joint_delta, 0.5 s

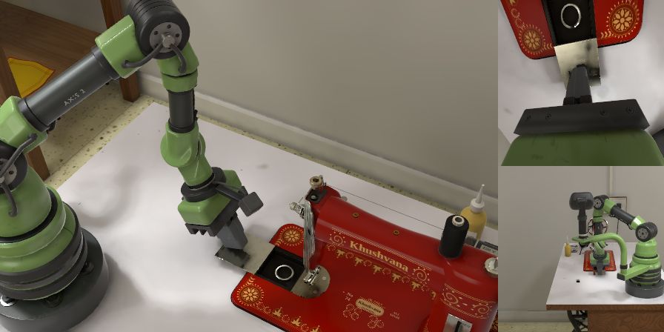R joints -11 59 126 57 -32 17, 288 -4 23, 29 -29 -91, -71 -70 0, 0. Camera 200 -637 799, 13 70 -70, 97 -23 -5

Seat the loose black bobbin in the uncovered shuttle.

R298468420877493284540
